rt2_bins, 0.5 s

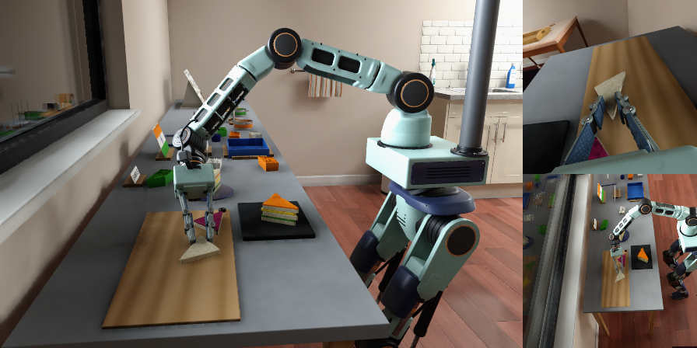R 608 229 869, -6 82 -58, 100 8 0, 25. Base. Camera 617 1177 1270, -15 -95 -27, -99 15 0

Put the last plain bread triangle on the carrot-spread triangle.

0 127 138 159 128 128 128 208 128 128 128
